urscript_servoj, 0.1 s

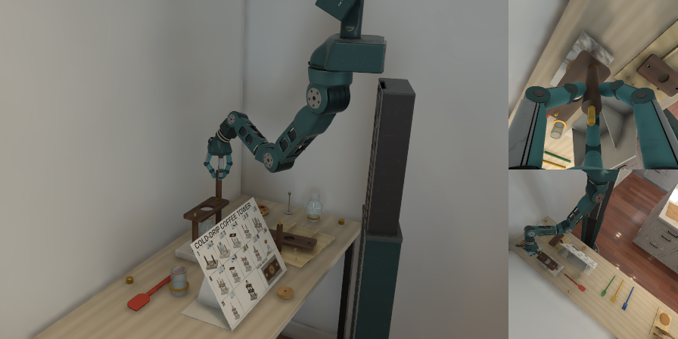R joints 47 34 79 22 -79 148, 476 -359 281, 0 0 -100, -98 21 0, 20, tips 0 -20 151, 15 9 151, -16 9 151. Torso joints 811. Base. Camera 82 1689 1094, 12 -93 -35, -99 -14 3
servoj([0.8146, 0.5943, 1.3753, 0.3867, -1.3791, 2.5797])
rq_move(220)
set_thumb([0.000, -0.020, 0.151])
set_index([0.015, 0.009, 0.151])
set_middle([-0.016, 0.009, 0.151])
set_torso([0.811])
set_base([0.000, 0.000, 0.0000])

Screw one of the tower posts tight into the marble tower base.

servoj([0.8145, 0.5949, 1.3729, 0.3861, -1.3789, 2.5798])
rq_move(212)
set_thumb([0.000, -0.023, 0.151])
set_index([0.017, 0.010, 0.151])
set_middle([-0.017, 0.010, 0.151])
